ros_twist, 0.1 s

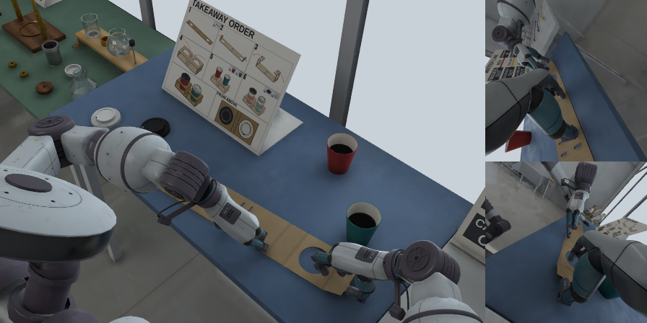R 615 -287 18, 0 21 -98, -1 98 21, 29, tips 23 24 134, 25 92 135, 8 55 93. L 588 -54 25, 43 7 -90, -4 100 5, 52, tips 22 -7 153, 22 -106 155, 8 -55 93. Base. Camera 9 -501 1067, 54 42 -73, 62 -79 0

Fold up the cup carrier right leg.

right_twist: {linear: {x: -0.002, y: 0.031, z: 0.039}, angular: {x: -0.69, y: 0.01, z: -0.03}}
right_gripper: {position: 0.028}
right_thumb: {thumb_x: 0.000, thumb_y: 0.000, thumb_z: 0.000}
right_index: {index_x: 0.000, index_y: 0.000, index_z: 0.000}
right_middle: {middle_x: 0.000, middle_y: 0.000, middle_z: 0.000}
left_twist: {linear: {x: 0.000, y: 0.000, z: 0.000}, angular: {x: 0.00, y: 0.00, z: 0.00}}
left_gripper: {position: 0.049}
left_thumb: {thumb_x: 0.000, thumb_y: 0.000, thumb_z: 0.000}
left_index: {index_x: 0.000, index_y: 0.000, index_z: 0.000}
left_middle: {middle_x: 0.000, middle_y: 0.000, middle_z: 0.000}
cmd_vel: {linear: {x: 0.000, y: 0.000}, angular: {z: 0.00}}
